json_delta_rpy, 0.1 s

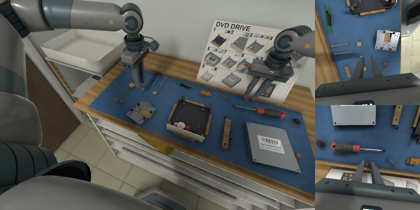R 694 -192 49, -1 0 -100, 1 100 0, 24. L 539 292 93, 0 -1 -100, -100 1 0, 24. Camera 127 31 511, 59 25 -77, 39 -92 0

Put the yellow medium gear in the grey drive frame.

{"left": {"position": {"x": 6.9, "y": 14.0, "z": -10.9}}}
